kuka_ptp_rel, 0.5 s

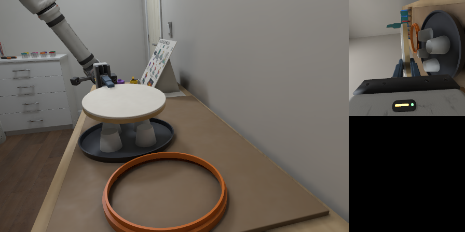R joints -46 46 103 106 -90 -120, 550 199 145, 53 -84 -14, -7 12 -99, 18. Torso joints 470. Camera 787 -482 316, -5 93 -36, 100 4 -3

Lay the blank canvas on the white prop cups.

PTP_REL {A1 -0.51, A2 8.02, A3 -1.85, A4 -1.46, A5 -1.93, A6 5.45}
GRIP(0.0)
